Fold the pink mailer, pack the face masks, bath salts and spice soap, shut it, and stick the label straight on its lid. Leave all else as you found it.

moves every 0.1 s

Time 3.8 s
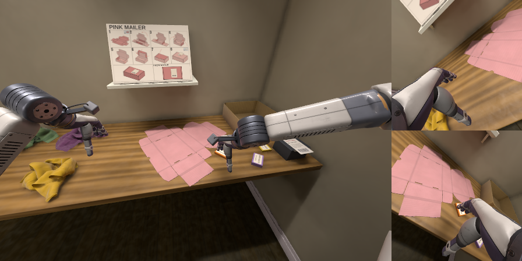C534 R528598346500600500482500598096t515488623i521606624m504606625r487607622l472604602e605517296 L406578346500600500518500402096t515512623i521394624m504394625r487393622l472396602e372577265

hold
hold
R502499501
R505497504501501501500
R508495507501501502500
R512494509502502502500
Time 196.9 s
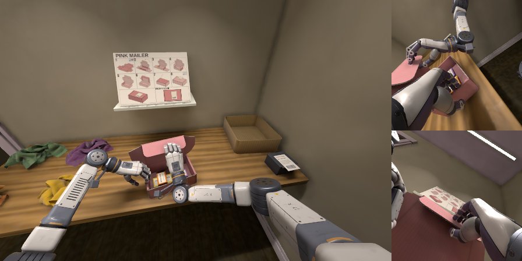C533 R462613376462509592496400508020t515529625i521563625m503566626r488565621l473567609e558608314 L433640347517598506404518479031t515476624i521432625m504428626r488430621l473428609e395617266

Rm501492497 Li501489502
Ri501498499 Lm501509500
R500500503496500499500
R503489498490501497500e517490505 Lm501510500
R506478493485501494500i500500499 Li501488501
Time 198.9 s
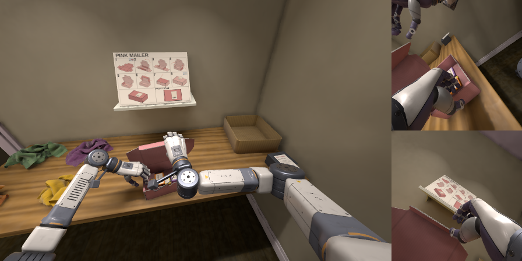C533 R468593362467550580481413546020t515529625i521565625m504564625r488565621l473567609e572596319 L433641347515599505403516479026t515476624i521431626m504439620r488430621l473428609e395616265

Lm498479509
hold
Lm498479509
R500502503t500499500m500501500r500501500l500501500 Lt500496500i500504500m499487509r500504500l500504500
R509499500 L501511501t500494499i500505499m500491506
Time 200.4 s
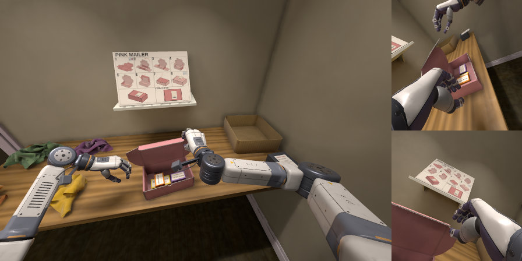C534 R487592365462566564490428569021t515528625i521565625m504565626r488566621l472568609e590590313 L417625341524597504417522449022t515472624i521435625m504435625r488434621l472432609e386613256

R513502509490501504500 L492489502497477492500
R512501510490500503500 L493490502497477493500
R512502510490500503500e511489498 L495491502497478493500
R513501510490501504500 L495490502497478492500
R514502510490501504500 L495490502497477492500
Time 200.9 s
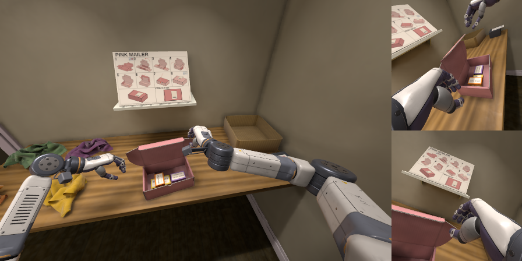C534 R493593370458574552495441581021t515528625i521565625m504565626r488566621l472568609e596586312 L414619343534593511448528420022t515472624i521435625m504435625r488434621l472432609e385616248

R513502510490501504500 L494490502496477492500
R512502510490500504500 L495491503496478492500
R512502511490500504500 L495491503497478492500
R511503512490501503500 L496490504497477493500
R510504513490501503500 L496490505496477493500e507507497
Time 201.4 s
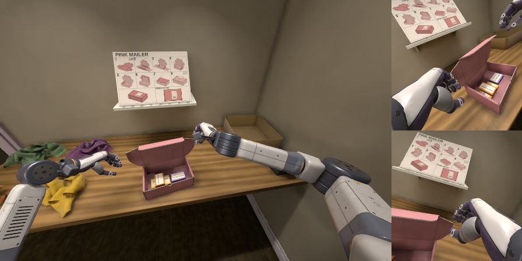C534 R499594375454580539499456590021t515528625i521565625m504565626r488566621l472568609e601582310 L412614345540589520487527405022t515472624i521435625m504435625r488434621l472432609e386619242

R508505514490500504500 L496490506496477492500
R506507517490501504500 L497491509497478492500
R504508519490501504500 L498491511497478493500
R500509521490500504500 L500491515496478493500
R499511524490500503500e491495508 L500491519496477492500
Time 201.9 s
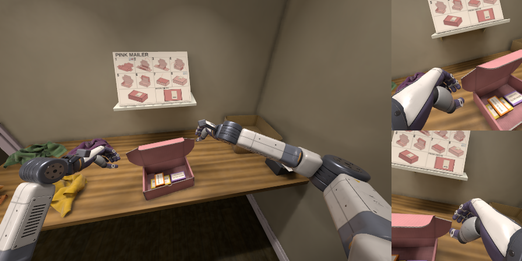C534 R501598384448582524502473596021t515528625i521565625m504565626r488566621l472568609e600581311 L411609351542585531529520406022t515472624i521435625m504435625r488434621l472432609e391622245

R498512525490501503500 L501490522497477492500
R498512525490501504500 L502491523497478492500
R497512524490501504500 L502491524497478493500
R497511524491501504500 L502491524497478493500
R499508516494500502500 L501494516498485495500
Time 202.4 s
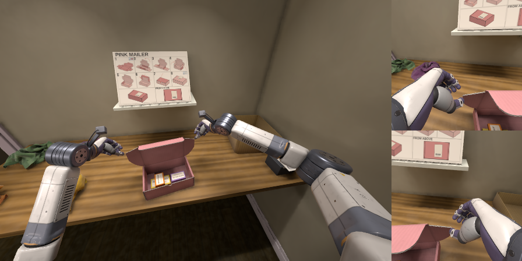C534 R499604395443582510504491599021t515528625i521565625m504565626r488566621l472568609e592580316 L411604363539582543565509424022t515472624i521435625m504435625r488434621l472432609e400622260

hold
hold
hold
hold
hold
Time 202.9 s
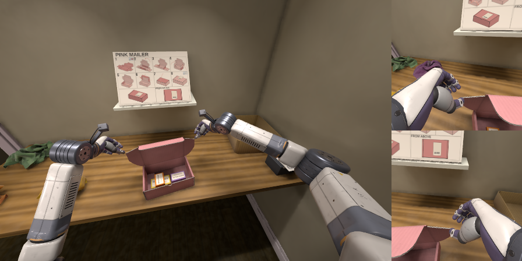C534 R499604396443582509504491600021t515528625i521565625m504565626r488566621l472568609e592580316 L411603364539581543566508426022t515472624i521435625m504435625r488434621l472432609e402622262

R501500499
R501499497 L500501500
hold
hold
hold
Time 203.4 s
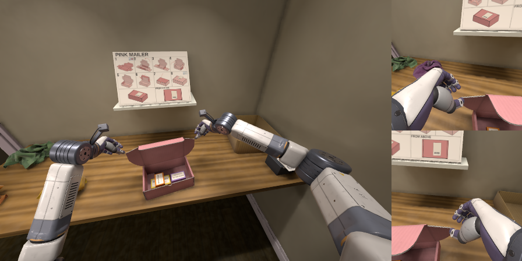C534 R500604395443582509504491600021t515528625i521565625m504565626r488566621l472568609e592580316 L411604364539581543566508425022t515472624i521435625m504435625r488434621l472432609e401622262

R495508499500499500500 L504508503499501500500
R490516498500498500500 L509516505499502500500
R487521497500497500500 L512521506500503501500
R487521498500496499500e492506502 L513521506500503501500
R487521498500496499500e492505502 L512520506500503500500
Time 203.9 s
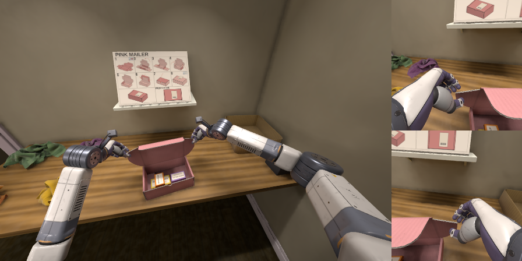C534 R494613394443582507499491600021t515528625i521565625m504565626r488566621l472568609e589583316 L416612366540582541563508423022t515472624i521435625m504435625r488434621l472432609e404625261

R488519498500497500500 L512519505500503500500
R493513498 L507512503
L503505501500501500500
hold
hold
hold
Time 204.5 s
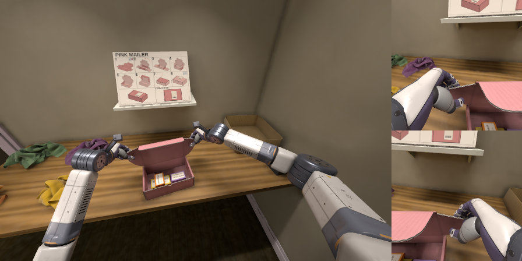C534 R492617393443582506497491600021t515528625i521565625m504565626r488566621l472568609e587585317 L418616367541582540561508421022t515472624i521435625m504435625r488434621l472432609e406626259

hold
hold
R500499500 L500499500
hold
R499499500
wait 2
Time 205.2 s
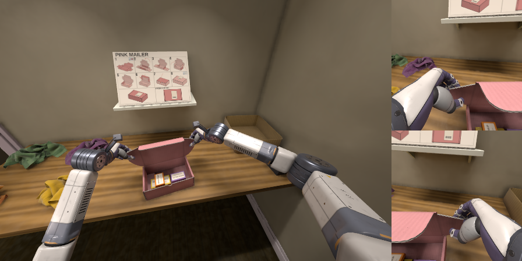C534 R492617393443582506497491600021t515528625i521565625m504565626r488566621l472568609e587585317 L418616367541582540561508421022t515472624i521435625m504435625r488434621l472432609e406626260

hold
Rt500506500i500495500m500495500r500495500l500495500 Lt500495500i500504500m500504500r500505500l500505500
hold
Rt500506500i500495500m500494500r500495500l500495500 Lt500495500i500504500m500504500r500505500l500505500
Rt500505500i500495500m500494500r500495500l500495500 Lt500495500i500504500m500504500r500499500l500505500
Rt500505500i500495500m500494500r500495500l500495500 L500500500t500496500i500504500m500504500r500499500l500505500
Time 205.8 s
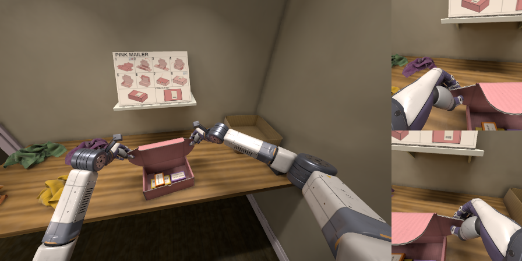C534 R492617393443582506497491600006t515536625i522558626m504557626r488559622l472560609e587585317 L418616367541582540561508421010t515465624i521440625m504440625r488438622l472439609e406626260

Rt500505500i499494500m500494500r499500500l500495500 Lt500496500i500504500m500504500l500505500
Rt500502500i499494500r500502500l500495500 Lt500495500i500505500m500504500l500505500
Rt500504499i500498500m500498499r500499500l500493500 Li500505500m499500500l500505500
Rt501510496i500497498m500497497r500499500 Lt500499500i500505500m500499500
Rt501511496i500497498r500498499 Lt500497499i500501500m500501500l501503500
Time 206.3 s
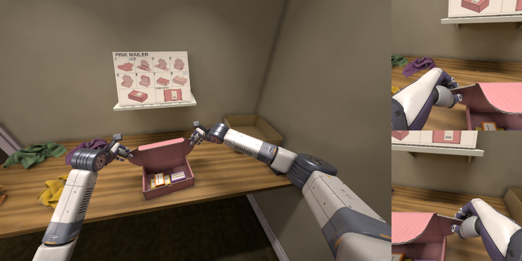C534 R491617393443582506497491600000t515539624i521552625m504556626r487558622l472552609e587585317 L418616367541582540561508421003t515462625i521446626m504442625r488437622l472447609e406626260

R500500500t501509497i500498498m500496498r500498499 Lt501491496i500503498m500505498r500501500
Rt501510497i500497499m500495498 Lt501484494i500506497m500506498r500502499
Rt501511496i499496498m500494498 Lt501483493i499508496m500506497
Rt502513496i499495498 Li499508497
Rt502514494i499494497m500494497 Lt502485495
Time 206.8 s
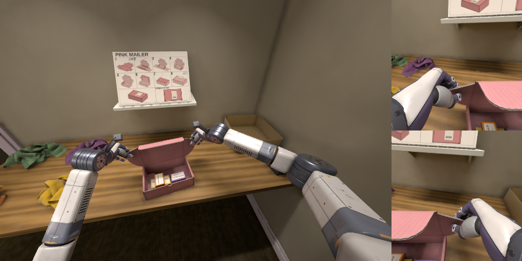C534 R491617393443582506497491600000t515539624i520552625m504555626r487558621l472551609e587585317 L419616367541582540561508421000t515459624i520447625m504443625r488439621l473448609e406626260

Rt502516494i500493497m501493497
Lm501506498
R501500500500501500500 L500500499500499500500
R501499498498508501500r501498499 L500500498500492498500
R501500495496515503500 L502500496499486496500
R501500493495519504500 L503500494498482494500
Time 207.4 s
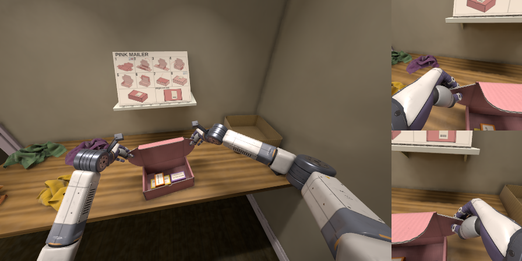C534 R492617393443581509507494600000t515540624i521552624m505555626r488558621l472551609e587586316 L419616367539581544569506427000t515459624i521447625m504443626r488438621l473448609e409627260

R501500491496520504500 L505500494499482494500
R500501487497519505500 L507501492500481494500
R499503483499518507500i499495498r500498499e499513495 L509502490502483494500
R498505478503515510500e504518490 L513504486507485495500
R496506475507512512500e505523486 L516505483511488496500e513516475
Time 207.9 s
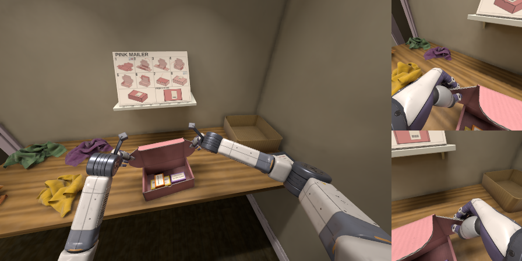C534 R492617387440575527539499592000t514540624i521552624m505555626r488559621l472551609e586593314 L421617362531576557588500452000t514459624i520447625m504442626r488437621l473448609e419633258

R492506475505512513500 L520506484512488494500e508514474
R488505478502514514500 L521506489510488492500e507510482
R484505483500516513500 L522505495508487491500e512506492
R482505485500517511500t502514494i500491496 L522505498506485491500t502487495i500511496e513503500
R484507485502515509500 L522506500506484492500e514502504
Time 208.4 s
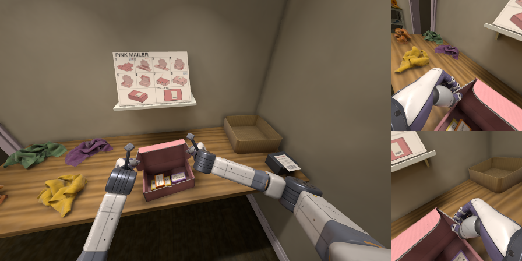C534 R488619378436560548562505578000t516540624i521555625m505553625r488557620l472551609e581605310 L430618358523562576597496475000t516458624i521444626m504445624r488439621l473448609e424637251

R488511483505513508500 L521507500507485494500i500510496m500503499e511502503
R493515480509509506500t499514495i499491497m500495498r500501501 L517512495510492498500e498504489
R497519478512506505500 L514517490514499503500e489507471
R500522478514503504500 L509521487516503505500t499488495m500505498
R501524480514502503500t499512495r500499500e503524475 L506523488516505505500e495508457
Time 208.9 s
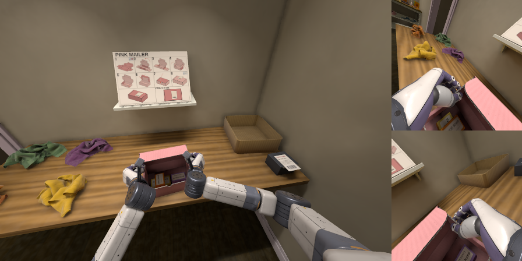C534 R488624370441542569576500565000t516541624i521557626m504555626r488558621l472551609e576615303 L435623354511544589599499489000t517458624i522442626m504444625r488439621l473448609e424640242

R502525482514501503500e501527471 L504525490516505506500
R502524484513501503500e500526470 L504524491514505506500
R500517489508500501500e499517479 L504518495509504503500
R498509495503499500500i499489496m500493496r500499500 L503509498503503501500
hold
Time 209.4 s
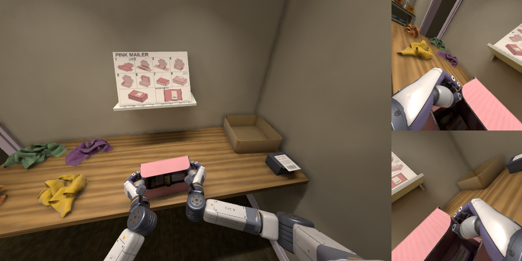C534 R490631365442526578578491561000t516541624i521556625m504555626r488556621l472551609e577625292 L435630350512526596599509485000t516458624i522443626m504444625r488439621l473448609e422642228

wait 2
R496503499 Lt500494498i499506498m500502499
L503502502t500499500i500501500m500501500
Lt500502500i500498500m500498500r500498500l500498500
Lt500504500i500496500m500496500r500495500l500495500
Rt499513496i500488496m500495498r500499500 Lt499511500i500490500m500489500r500490500l500484500
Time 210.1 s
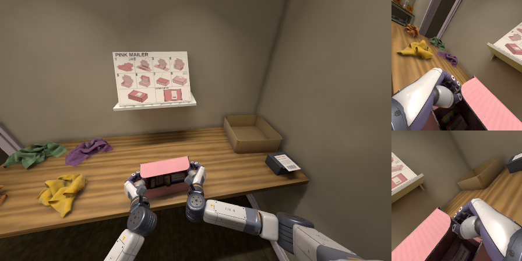C534 R490631365442525578578491561000t515540624i520556625m504554625r488556621l472551609e576625292 L436631350513526596598509485007t516461624i522438626m504441625r488436621l473445609e422642228

Lt499511500i499492499m500490499r500494501l500487500
Lm500491499r500499501l500491500
Li499498499m500499500r500503501l500497500
Li499500499m500502500r500503500
Li500502500
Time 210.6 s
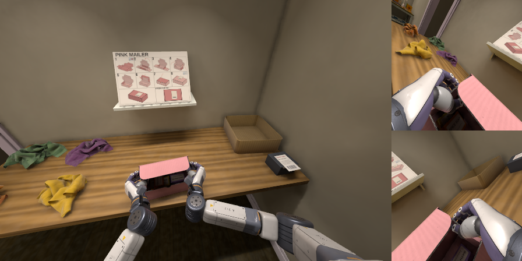C534 R490631364442526577578491562000t515540624i521555625m504553625r488555621l472551609e576625292 L436631350513527595598509484024t515471624i521431625m504433625r488434622l473432609e421641228

Lm500502500
hold
Li500502500
L500500499t500508500i500494500m500493500r500493500l500492500
L500499492t500519500i500481500m500482500r500483500l500484500
L500497485i500481499m500485500
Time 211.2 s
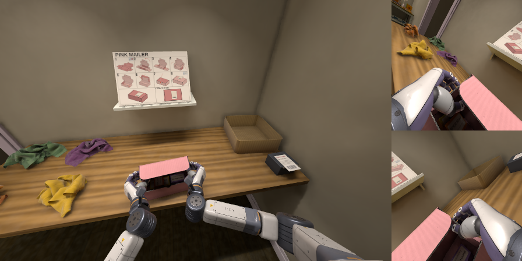C534 R490631364442526577578491562000t515540624i522555625m504553625r488555621l472551609e576625292 L436631348513527595598509484046t515483624i521420626m504423625r488423622l472421610e421641227

L502496481i500490500m500490500r500489500
L504496480i500499500r500496500l500496500
L504496480i500502500l500497500
L501495481499501501500i500502500
Rt499514494r500499500 L485489485493507505500e465488489
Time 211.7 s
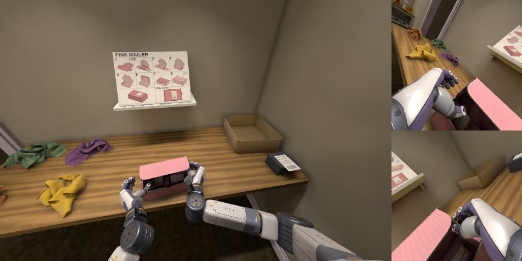C534 R489631364442526577578491562000t515540624i521555625m504553625r488555621l472551609e576625292 L437628338514529595598510482058t515490624i521416625m504417625r488416622l472414609e421641218

L469480490487514510500e435475496
L468474497484519513500e425465508
L480473501482520514500e432461519
L493473506482519514500e443460529
L501474508482519514500
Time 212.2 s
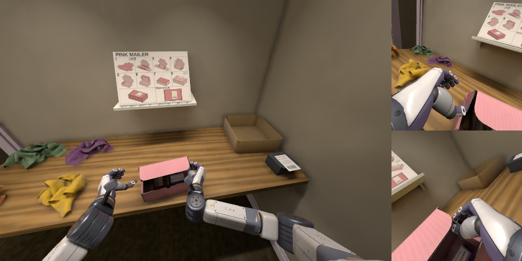C534 R490631364442526577578491562000t515539624i521554625m504553625r488554621l472551609e577625292 L427616337532559574583521448058t515490624i521417625m504417625r488416622l472414609e389625224

L504474510482519514500
L505475510482519513500
L507476512482519513500
L511478513482519513500
Rm501498499r500499500 L517482515482519514500
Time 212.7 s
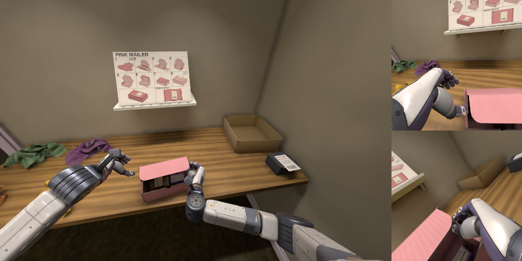C534 R490631364442526577578491562000t515539624i521554625m504553625r488554621l472551609e576625292 L431605341533586540556516419058t515490624i521417625m504417625r488416622l472414609e377607246

L525487516482520514500
L534494519482520514500
L540500522482519513500
L544504524482519513500
L546504524483519514500
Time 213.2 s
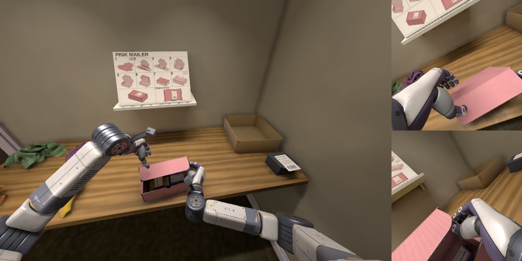C534 R489631364442526577578491562000t515539624i521554625m505553625r488553621l472551609e576625292 L449604350518598500523496403058t515490624i521417625m504417625r488416622l472414609e389598276

L545505523484519514500
L543506521485518513500
L528510513491511508500
L511514503499504503500
L499517497504500500500
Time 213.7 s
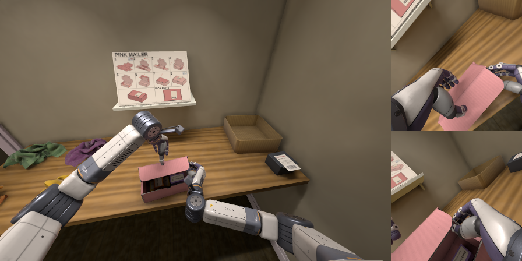C534 R489631364442526577578491562000t515539624i521554625m505553625r488553621l472551609e576625292 L462609356500598482504482402058t515490624i521417625m504417625r488416622l472414609e405591292

L497517496505499500500e491510490
L499517497505499500500e492509491
L501516497504500500500
L501511498
L500504499
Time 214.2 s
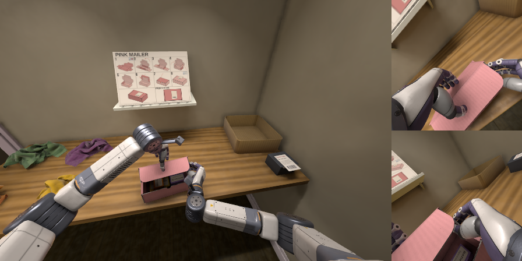C534 R489631364442526577578491562000t515539624i521554625m505553625r488553621l472551609e576625292 L463616355500599488505488401058t515490624i521417625m504417625r488416622l472414609e402595288

Rt498513495m500499499r500499500
Rt498515494i499489495m500498499 Lt500500501
hold
Rr500499500
Lt500499500
L499501501
Lt499499500
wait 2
Rt499508498i499495498m500499500
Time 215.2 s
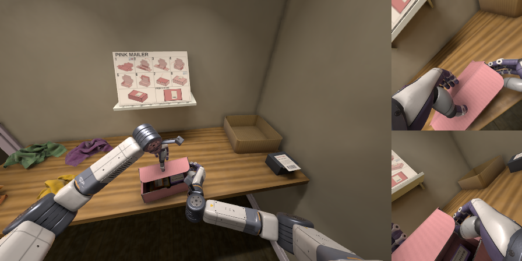C534 R489631364442527577578491562000t515539625i522555625m505553625r488551621l472551609e576625292 L462616355501599488505488401058t515490625i521417625m504417625r488416622l472414609e402595288

Rt500501500i500499500m500499500
Rt500498500i500502500m500502500r500502500l500502500
Rt500496500i500504500m500504500r500505500l500505500 Lt499499499
Rt499490499i500511500m500510500r500513500l500513500
Ri500511500m500510500l500512500
Rt500494500i500506500r500509500l500507500
Ri499501500l500506500
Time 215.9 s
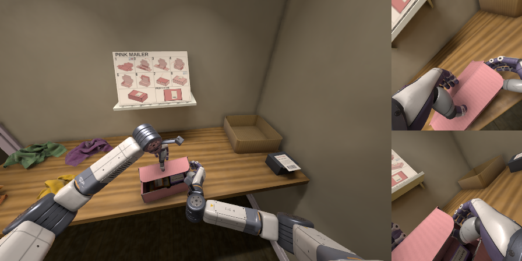C534 R489631364441527577578491563021t515529624i522566625m505564625r488564621l472564609e577625292 L462616355501599488505488401058t515490624i521417625m504417625r488416622l472414609e402595288

hold
hold
R508497486t500496500i500504500m499505500r500504501l500505500e508507485 L500501500
R517495473e517510476 Lt499500501
R525494470r500503500e526505477
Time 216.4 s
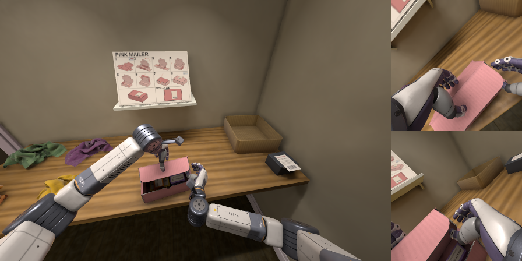C534 R493631359441527576577491563027t515526624i521568625m504568625r488569622l472571609e580627286 L462616355501599488505488401058t515490624i521417625m504417625r488416622l472414609e402595287

R530492478e530496485
R535492492e535488490
R536493503501499499500e535483494
R524498508504495493500e530481499
R509503506507489487500e524482503
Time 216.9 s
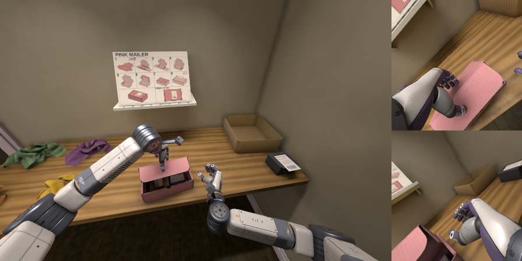C534 R508627355440527575575486564030t515524624i521569625m504570625r488570621l472572609e596622282 L462616355501599488505488401058t514490625i521417625m504417625r488416622l472414609e402596288

R499505505509486483500e519483505
R498505505510486482500e518483505
R499505506510486482500
R499506505510486482500
R499505505510486482500 Lt500499499
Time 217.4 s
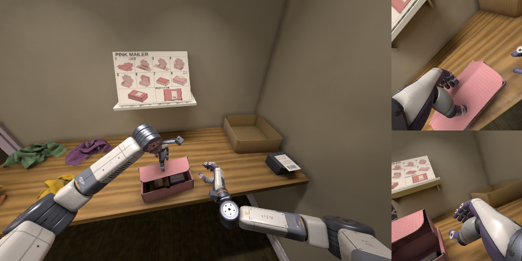C534 R507630357433535565548455575030t515524624i521569625m504570625r488570621l472572609e605613285 L462616355501599488505488401058t514490625i521417625m504417625r488416622l472414609e402595288

R498505504509486483500
R498505505509485482500
R498505504509485482500e510481507
R499505505510486482500e509482508
R498504505509486483500 Lt501500500
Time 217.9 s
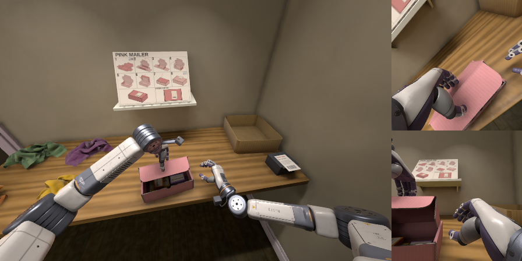C534 R506633359430547555511432572030t515524624i521569625m504570625r488570621l472572609e611604288 L462616355501599488505488401058t514489624i521417625m504417625r488416622l472414609e402596288

R498505505509486483500
R498504504509486483500 Lt501500501
R498505504510486483500
R497504505510486482500
R495505505509485482500
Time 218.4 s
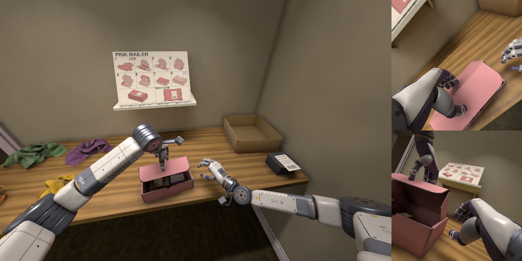C534 R505636361434559547472423557030t515524624i521569625m504570625r488570621l472572609e613598291 L462616355501599488505488401058t515490625i521417625m504417625r488416622l472414609e402595288

R492506504509486483500e497488512
R483508504508488485500
R475508503506491488500
R480506501503494493500
R492502500
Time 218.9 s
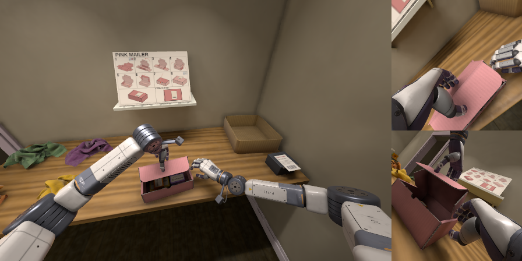C534 R497640362441568543444427540030t515524624i521569625m504570625r488570621l472572609e608597297 L462616355501599488505488401058t515490625i521417625m504417625r488416622l472414609e402596288

hold
hold
hold
R500501500
R500505500
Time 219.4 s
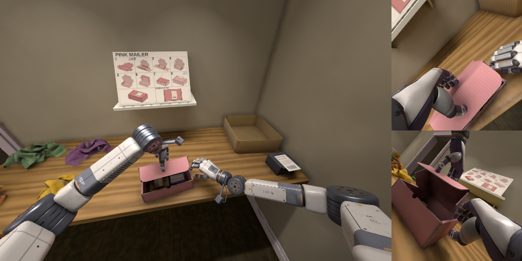C534 R497640362441568543444427540030t515524624i521569625m504570625r488570621l472572609e608597297 L462616355501599488505488401058t516490625i521417625m504417625r488416622l472414609e402596288

R500509500 Lt500500499
R499512500
R499512499
R499512499 Lt499500500
R499510500 L500501500501500500500
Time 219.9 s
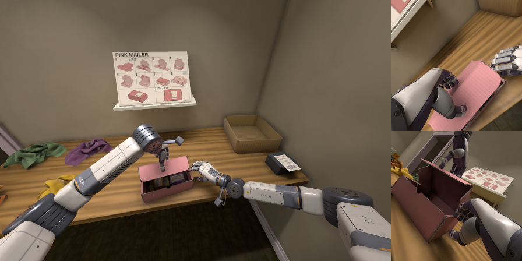C533 R497645362440568543445426539032t515524624i521574626m504570625r488570621l472572609e606599298 L462616355500599489505489401058t515490624i521416625m504417625r488416622l472414609e402596288

R499509500 L500507498504497500500
R500508500i500495500 L500514496506495500500
Ri500493499 L500518495509494501500
Ri500491499 L500519495511495501500
R499506501i500489499 L500519496514497501500t501498501
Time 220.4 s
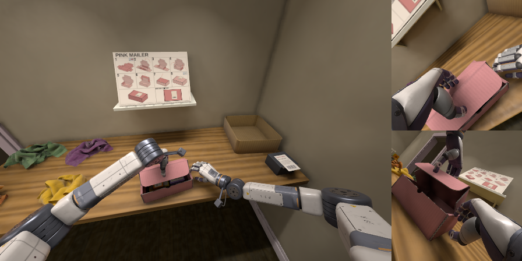C533 R497646362440567543445426539033t515524624i521575626m504570625r488570621l472572609e605599298 L462623353499600506513506401060t514492624i521416625m504417625r488416622l472414609e399602282

Ri500488499 L500519498515499502500
Ri500487498 L500520500515500502500t502497501
Ri500487498 L499519501513500501500t502496500
Ri500486497 L499513502508500501500
Ri500485497 Lt501495500
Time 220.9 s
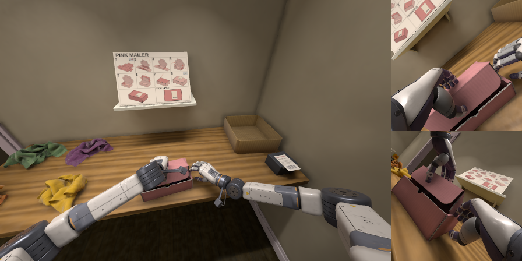C533 R497645363440567543446426539033t515524624i521574626m504570625r488570621l472572609e606599298 L462630353497597523512523404060t515491624i521416625m504417625r488416622l472414609e397608276

Ri500484497 Lt500497500i500503500m500501500r500506500l500506500
Lt500493500i500505500m500502500
Ri499483496
Ri499482496 L500502502502500500500t501493500i500505500m500502500r500502500l500502500
L500503503506500501500t501493500m500502500
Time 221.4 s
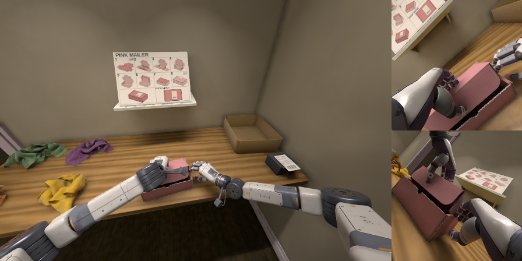C533 R496645363440567543446426539032t515524624i521573626m504570625r488570621l472572609e605599298 L462630354496596527512527404056t514490624i521419625m504419625r488422622l472421610e397608275

Ri500481495 L500506503509500503500m500502500r500501500
L501510501511500504500t502492500i500504500m500502500r500502500l500502500
Ri500481495 L501513498512500504500i500504500m500502500r500503500e497508490
Ri499481495 L501514497511500503500t502493500i500505500m500503500l500503500
L501511498508500502500i499506500r500502500
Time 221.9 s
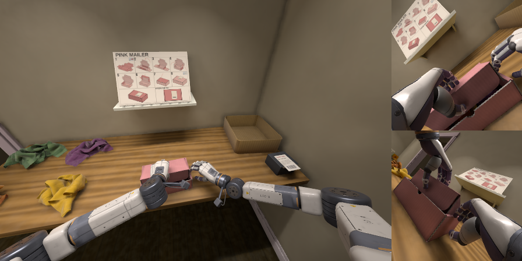C533 R496645363440567544446426539031t515524624i521571626m504570625r488570621l472572609e605599298 L462633353491590543510543410052t514487625i521420626m504421625r488425622l472423610e396611271

Ri499480495 L501506499504500501500
Lt502493499r500501500
hold
Ri500480494
L500502502499500500500t502496500i500504500
Ri499479494 L500503501493501499500t500499500i500501500m500501500
